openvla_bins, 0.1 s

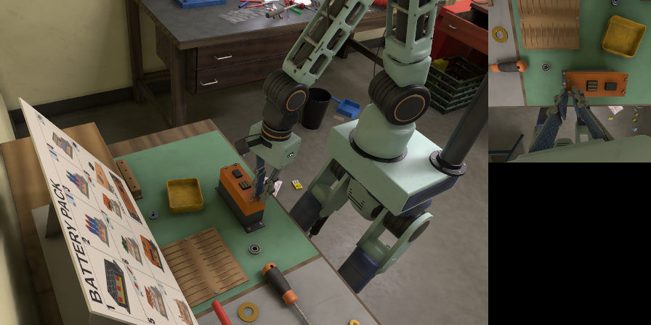R 42 70 950, -13 73 67, -71 -54 46, 13. Base. Camera 795, 11 -74 -67

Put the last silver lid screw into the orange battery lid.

128 128 128 128 128 128 43 128 128 128
